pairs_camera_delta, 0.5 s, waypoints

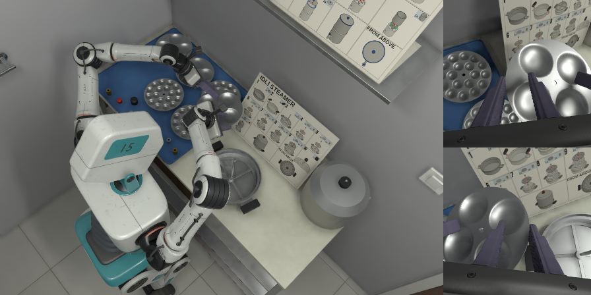R 16 -98 1531, 40 -2 91, 29 95 -11, 39. L -34 -222 1593, 58 42 70, 36 64 -68, 39. Base. Camera 2394, 6 -46 -88

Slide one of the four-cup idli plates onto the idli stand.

R: position x=-5 y=-5 z=+2 rotation rx=+0.9 ry=-0.8 rz=-0.6 grip=-1 | L: position x=+2 y=+5 z=-5 rotation rx=-1.0 ry=+0.6 rz=+0.0 grip=-1 | base forward=+0 left=+0 turn_left=-1.4
